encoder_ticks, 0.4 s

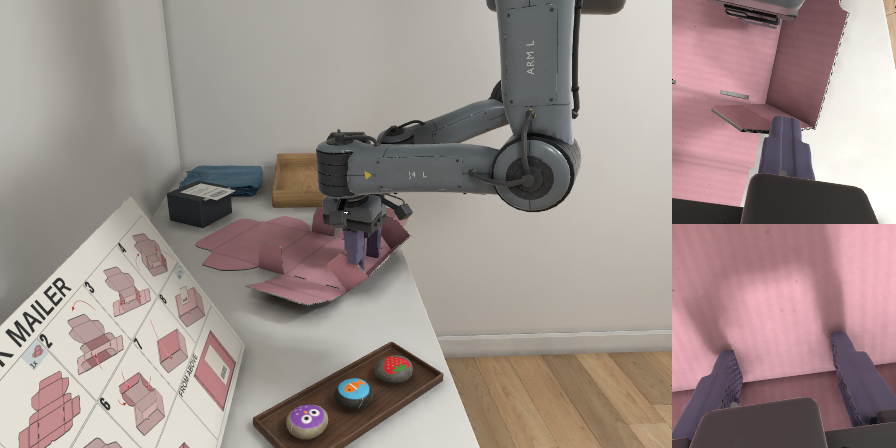R joints 2 6 -43 80 -22 -77 65, 310 -13 15, 0 0 -100, -2 -100 0, 70. L joints -16 -2 -3 103 -71 -82 -18, 279 112 87, -1 -17 -98, -100 1 1, 0. Torso joints 728. Base. Camera -82 937 535, 40 -83 -39, -90 -44 1
2065,2111,1564,2963,1796,1176,2790,70,1866,2031,2017,3221,1244,1119,1846,0,728,0,0,2048

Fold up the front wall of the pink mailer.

2069,2115,1553,2945,1801,1195,2789,70,1935,2038,2008,3150,1268,1126,1836,0,726,0,0,2048
